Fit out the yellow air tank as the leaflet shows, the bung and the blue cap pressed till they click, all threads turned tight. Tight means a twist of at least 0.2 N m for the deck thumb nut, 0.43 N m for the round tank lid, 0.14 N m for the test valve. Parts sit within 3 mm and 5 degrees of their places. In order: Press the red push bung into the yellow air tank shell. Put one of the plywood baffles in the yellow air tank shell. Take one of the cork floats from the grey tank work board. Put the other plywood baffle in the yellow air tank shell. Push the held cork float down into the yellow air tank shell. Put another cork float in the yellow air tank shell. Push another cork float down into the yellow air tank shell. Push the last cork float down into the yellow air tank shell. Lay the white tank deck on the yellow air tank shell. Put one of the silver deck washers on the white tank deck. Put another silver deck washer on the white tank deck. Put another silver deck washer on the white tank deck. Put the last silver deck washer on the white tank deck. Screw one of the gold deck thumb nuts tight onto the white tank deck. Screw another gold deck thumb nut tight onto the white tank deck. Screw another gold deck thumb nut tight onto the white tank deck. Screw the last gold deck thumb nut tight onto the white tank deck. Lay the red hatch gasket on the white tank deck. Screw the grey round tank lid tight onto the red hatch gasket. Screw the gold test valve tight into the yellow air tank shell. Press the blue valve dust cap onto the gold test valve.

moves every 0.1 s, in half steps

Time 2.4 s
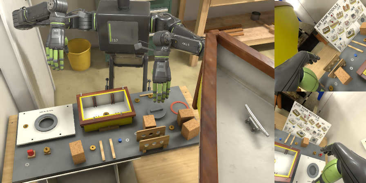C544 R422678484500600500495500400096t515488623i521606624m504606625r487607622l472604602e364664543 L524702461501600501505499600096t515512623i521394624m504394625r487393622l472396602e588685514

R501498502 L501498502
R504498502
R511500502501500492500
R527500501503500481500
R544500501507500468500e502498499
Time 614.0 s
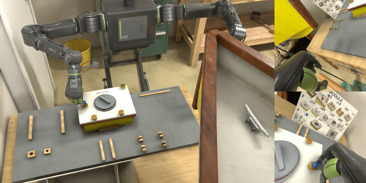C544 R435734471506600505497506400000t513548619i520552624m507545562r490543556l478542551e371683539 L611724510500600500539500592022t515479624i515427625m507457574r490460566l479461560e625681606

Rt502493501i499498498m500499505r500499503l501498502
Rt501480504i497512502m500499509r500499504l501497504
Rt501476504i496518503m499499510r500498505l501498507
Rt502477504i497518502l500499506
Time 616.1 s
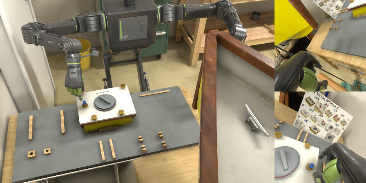C544 R437720474507600505499505400028t515518624i515578626m506544574r490540566l479539559e371681540 L611724510500600500539500592022t515479624i515427625m507457574r490460566l479461560e625681606

R492460527
R495468521
R496480515i500499500
R499490508
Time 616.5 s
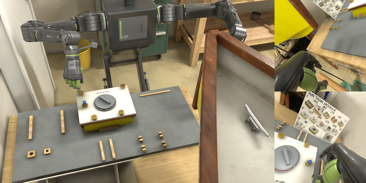C544 R436713479507600505499505400033t515515624i515581626m506544574r490540566l479539559e370680543 L611724511500600500539500592022t515479624i515427625m507457574r490460566l479461560e625681606

Ri500499499
hold
R498498501
hold
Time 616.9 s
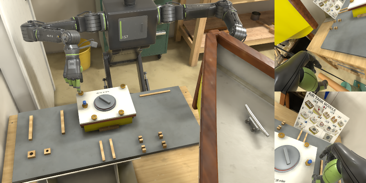C544 R436713479507600505499505400032t515514624i515579625m506544574r490540566l479539559e370680543 L611724511500600500539500592022t515479624i515427625m507457574r490460566l479461560e625681606

hold
hold
hold
hold
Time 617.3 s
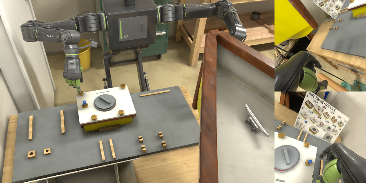C544 R435713479507600505499505400032t515514624i515579625m506544574r490540566l479539559e370680543 L611724511500600500539500592022t515479624i515427625m507457574r490460566l479461560e625681606

done
